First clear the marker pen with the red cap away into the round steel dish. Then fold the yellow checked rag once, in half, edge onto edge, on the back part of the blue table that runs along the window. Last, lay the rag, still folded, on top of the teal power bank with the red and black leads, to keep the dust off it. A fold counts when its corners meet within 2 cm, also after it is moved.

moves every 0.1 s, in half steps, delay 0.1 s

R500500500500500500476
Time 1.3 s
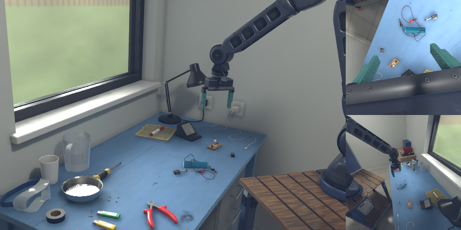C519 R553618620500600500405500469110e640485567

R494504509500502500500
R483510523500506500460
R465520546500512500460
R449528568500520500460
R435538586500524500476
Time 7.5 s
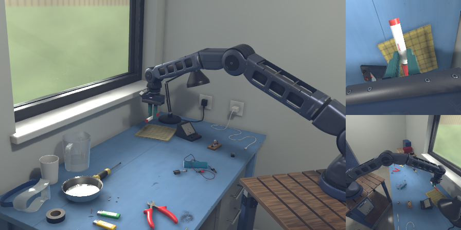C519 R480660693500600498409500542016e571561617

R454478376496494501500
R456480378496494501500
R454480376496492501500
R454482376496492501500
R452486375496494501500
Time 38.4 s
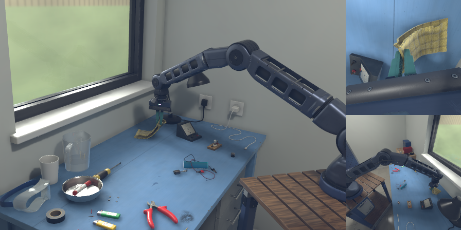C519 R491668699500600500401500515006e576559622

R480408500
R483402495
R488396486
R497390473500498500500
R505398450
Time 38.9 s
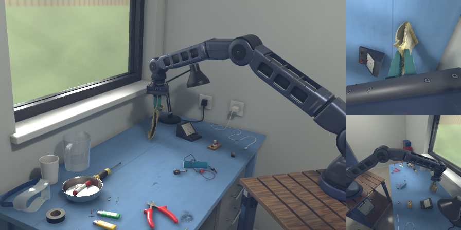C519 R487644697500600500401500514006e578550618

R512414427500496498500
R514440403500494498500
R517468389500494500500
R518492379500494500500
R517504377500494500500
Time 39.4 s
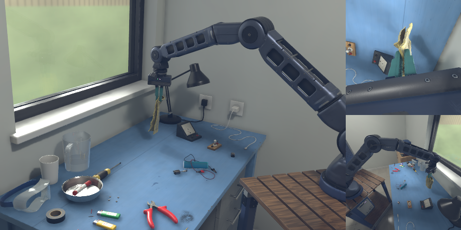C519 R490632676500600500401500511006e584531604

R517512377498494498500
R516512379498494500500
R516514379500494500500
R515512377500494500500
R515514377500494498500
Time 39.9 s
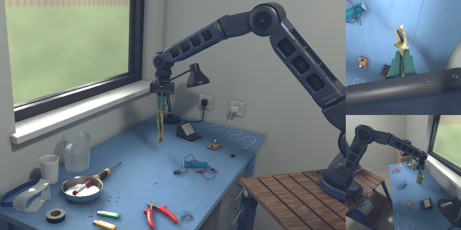C519 R494634651500600500400500506006e588520592

R514514379498494500500
R516514383498494500500
R513512395
R510510414500496500500
R507506442
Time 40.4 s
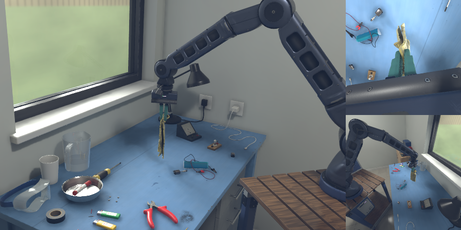C519 R497638623500600500400500503006e592511578

R506502469
hold
hold
hold
hold
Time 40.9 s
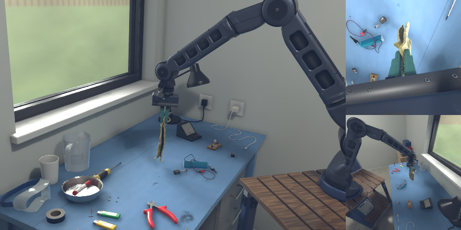C519 R498638619500600500400500502006e593510576

hold
hold
hold
hold
hold
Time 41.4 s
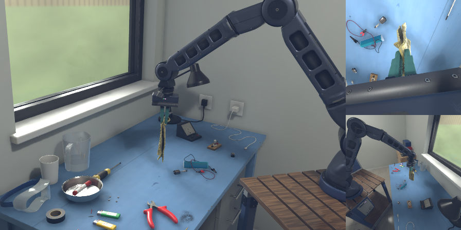C519 R498638619500600500400500502006e593510576

hold
hold
hold
hold
hold
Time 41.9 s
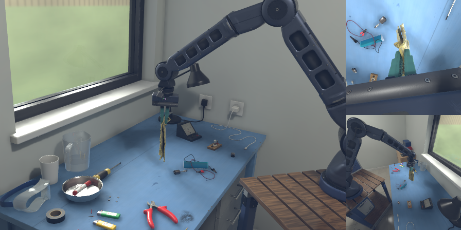C519 R498638619500600500400500502006e593510576

R509514498
R521528496
R540542493
R556546494
R568542494
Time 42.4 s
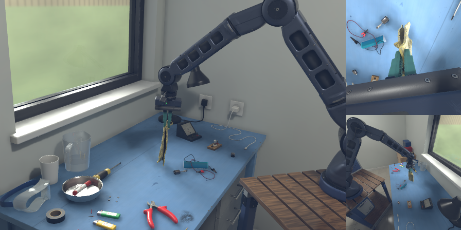C519 R503643618500600500400500502006e593509576

R576536498
R580526498
R584520499
R584518497
R584520497500498498500
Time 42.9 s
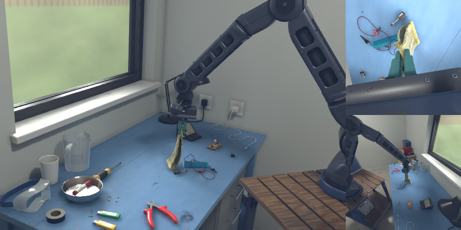C519 R520650618499600500400499502006e599505577

R582524499
R580528498
R578536498
R574540497
R569548499
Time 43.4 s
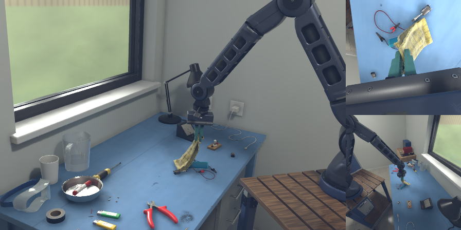C519 R538657618500600500400500501006e606501577

R563554500
R553556500
R543556500
R533554498
R525552498
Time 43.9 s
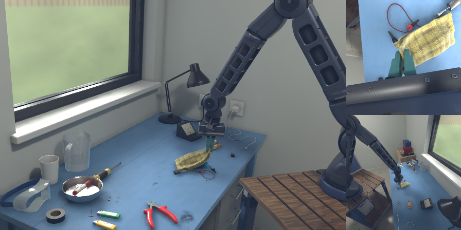C519 R552671618500600500400500501006e604504583

R519546497
R514538499500500500524
R510524500
hold
hold
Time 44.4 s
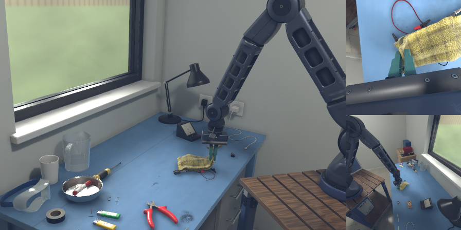C519 R555678617500600500400500502023e601507586

hold
hold
hold
hold
R504486499
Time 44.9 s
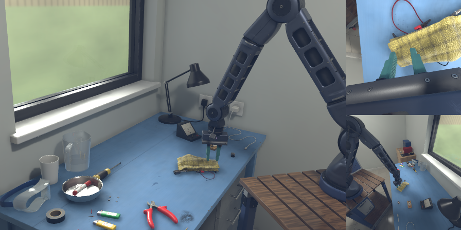C519 R555678617500600500400500501030e601507586

R508470499500500500524
R513446496
R514426492500500500540
R505410485500500500540
R492402478500500500540
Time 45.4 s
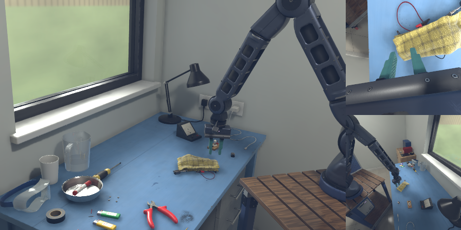C519 R557668616500600500400500501030e607502582

R482406474500500500540
R480414474500500500540
R485434481500500500527
R488454486
R493476493
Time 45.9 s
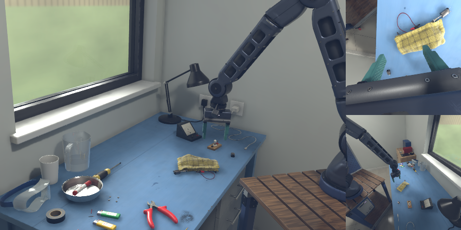C519 R554648611500600500400500501080e621492571

hold
hold
hold
hold
hold
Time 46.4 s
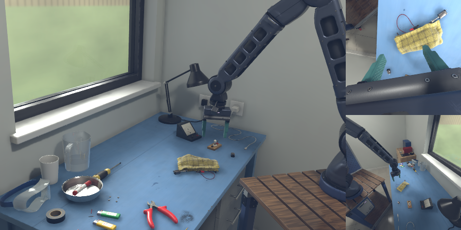C519 R553647611500600500400500501080e622492570

hold
hold
hold
hold
hold
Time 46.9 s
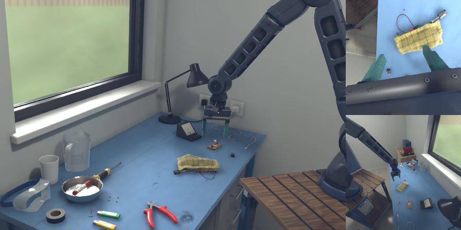C519 R553647611500600500400500501080e622492570

done
